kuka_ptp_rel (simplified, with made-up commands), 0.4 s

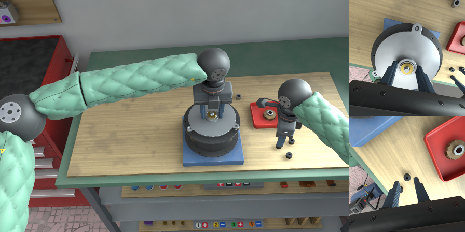R joints 101 83 -87 114 96 -102 -35, 613 -553 68, 0 0 -100, 92 -39 0, 33. L joints 115 -5 -95 79 -65 88 -104, 674 -335 164, 0 0 -100, -11 -99 0, 43. Torso joints 469. Camera 57 -214 930, 64 0 -77, -10 -99 -8

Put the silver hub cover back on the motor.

L: PTP_REL {A1 -0.02, A2 0.05, A3 0.14, A4 -0.02, A5 -0.04, A6 0.15, A7 -0.01}
L: GRIP(33.5)
